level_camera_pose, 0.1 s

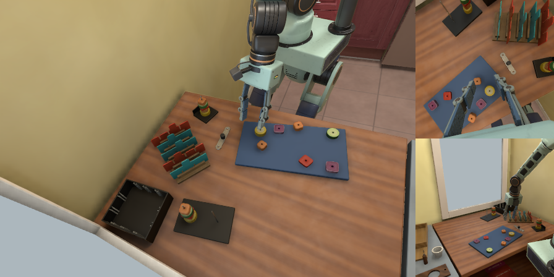R 34 551 465, -18 96 -21, -75 0 66, 53. Base. Camera 689, -15 80 59, 98 19 0
R508638366482596479425500566053 B500500500

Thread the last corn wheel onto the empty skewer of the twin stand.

R514646372481596481429500570053
